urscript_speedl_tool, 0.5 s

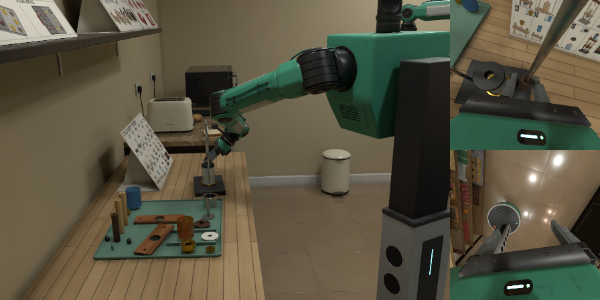R 755 207 1880, 0 100 0, 90 0 44, 110. L -99 605 1866, -71 70 -7, -10 0 100, 35. Camera 1555, -1 29 96, 100 3 0

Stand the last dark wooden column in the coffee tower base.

speedl(in_tool([0.000, 0.000, 0.000, 0.00, 0.00, 0.00]), a=5) # right
rq_move(0) # right
speedl(in_tool([0.001, 0.000, -0.021, 0.01, 0.00, 0.01]), a=5) # left
rq_move(175) # left
